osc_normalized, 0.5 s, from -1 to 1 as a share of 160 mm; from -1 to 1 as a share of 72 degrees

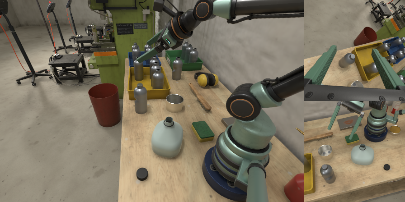R 377 -13 357, 82 -3 -57, 24 -89 39, 80. Camera 34 391 523, 50 -64 -58, -79 -62 0

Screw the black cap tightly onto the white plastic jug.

[-0.089, 0.135, -0.085, -0.127, 0.070, 0.140, -1.00]
